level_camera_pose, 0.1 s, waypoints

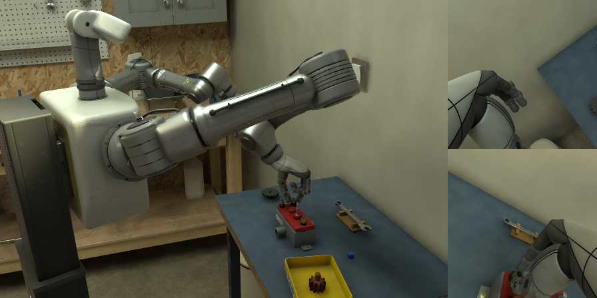R 180 605 1116, 1 100 0, 100 -1 1, 3, tips 16 36 134, 17 64 136, 7 47 80, -11 44 71. L 66 509 1414, 0 100 0, -96 0 -27, 69, tips 12 -8 134, 25 -93 136, 7 -93 135, -11 -43 71. Base. Camera 692, -1 37 93, 100 4 0
R545651529501600500600499501003t500500500i500500500m500500500r500500500 L517627604500600500404500473069t500500500i500500500m500500500r500500500 B500500500

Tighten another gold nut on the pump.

R545651529500600500600500500000t501503500i501495498 L517627604500600500403500474069i501500500
